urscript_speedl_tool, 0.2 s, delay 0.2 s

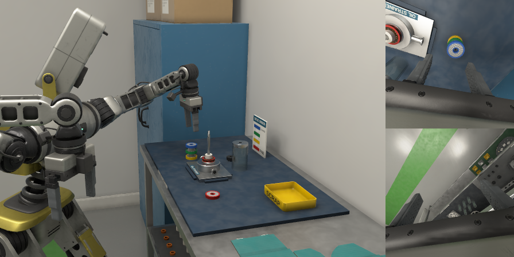R -258 404 826, 0 100 0, 36 0 93, 110. L -2 431 1540, 7 100 2, -38 1 92, 63. Base. Camera 1440, 0 28 96, 100 0 0

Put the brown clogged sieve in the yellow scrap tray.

speedl(in_tool([0.000, 0.000, 0.000, 0.00, 0.00, 0.00]), a=5) # right
rq_move(0) # right
speedl(in_tool([0.015, -0.124, 0.011, 0.10, -0.54, 0.43]), a=5) # left
rq_move(108) # left
set_base([0.000, 0.000, 0.00])
